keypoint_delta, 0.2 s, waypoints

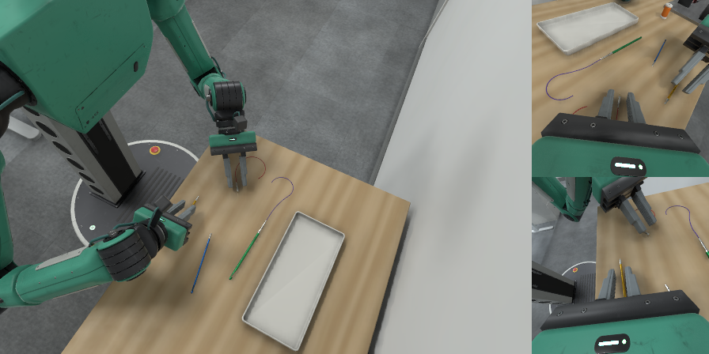R -139 725 315, 35 61 72, 90 0 -44, 18. L -22 727 391, 14 61 -78, -98 0 -18, 24. Camera 754, 6 87 49, 100 -7 0

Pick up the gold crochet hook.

R501512500498503499498503500 L500513500506500501494500499
